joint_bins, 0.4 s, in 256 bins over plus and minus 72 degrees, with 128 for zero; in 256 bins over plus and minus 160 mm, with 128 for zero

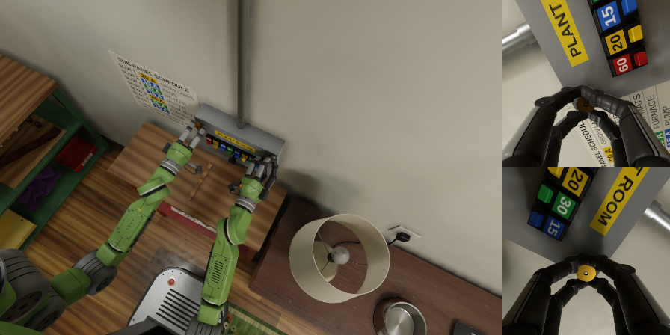R joints -12 -22 51 88 -16 -34 -1, 664 -127 1164, 100 0 0, 0 53 85, 0, tips 19 -6 145, 18 1 143, -18 5 145, -18 -1 143. L joints -11 -20 46 92 -14 -35 5, 662 133 1164, 100 0 0, 0 41 -91, 0, tips 20 -2 142, 18 -7 146, -18 -1 144, -18 5 146. Torso joints 754. Base. Camera 296 -211 1972, 36 14 -92, 45 -89 4

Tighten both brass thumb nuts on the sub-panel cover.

128 132 121 133 127 126 213 0 128 128 128 128 128 128 128 128 128 128 128 128 128 125 134 123 126 131 46 0 129 128 129 128 128 128 128 128 128 128 128 128 128 128 128 128
